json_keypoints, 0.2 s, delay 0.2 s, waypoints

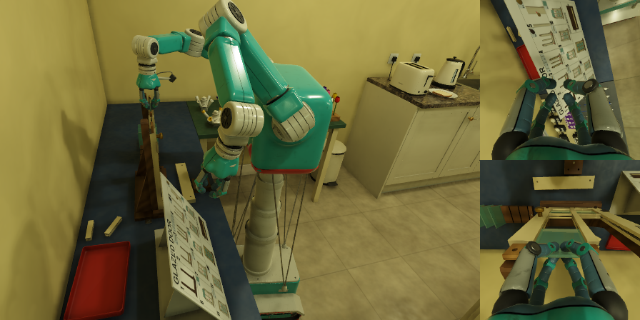R 498 -48 1142, 3 0 -100, 55 84 1, 6, tips 0 -10 122, 10 0 123, 0 9 123, -9 0 123. L 274 441 1140, 30 -15 -94, -81 -56 -16, 19, tips 0 16 123, 17 0 123, 0 -16 123, -17 0 123. Base. Camera 279 992 1585, -11 -83 -55, -99 9 7
{"right": {"points": [494.6, -48.2, 1261.6, 490.6, -59.2, 1141.5, 504.8, -37.6, 1141.8], "thumb": [0.0, -10.4, 122.2], "index": [10.0, 0.0, 122.9], "middle": [0.0, 8.9, 123.0], "ring": [-8.6, 0.0, 122.9]}, "left": {"points": [238.9, 459.9, 1252.7, 258.2, 430.4, 1136.3, 290.3, 452.3, 1142.8], "thumb": [0.0, 16.4, 122.9], "index": [16.7, 0.0, 123.1], "middle": [0.0, -16.4, 122.9], "ring": [-16.9, 0.0, 123.0]}, "base": [0.0, 0.0, 0.000]}

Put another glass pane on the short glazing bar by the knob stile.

{"right": {"points": [494.7, -48.3, 1191.6, 492.3, -56.8, 1071.5, 503.1, -40.0, 1071.8], "thumb": [0.0, -5.5, 119.5], "index": [2.0, -2.0, 119.0], "middle": [0.0, 1.7, 119.0], "ring": [-1.5, -2.0, 119.2]}, "left": {"points": [239.5, 460.8, 1253.8, 258.2, 430.9, 1137.4, 290.2, 453.0, 1143.5], "thumb": [0.0, 16.1, 122.8], "index": [17.6, 0.0, 123.1], "middle": [0.0, -17.1, 123.4], "ring": [-17.9, 0.0, 123.2]}, "base": [0.3, 0.0, 0.000]}
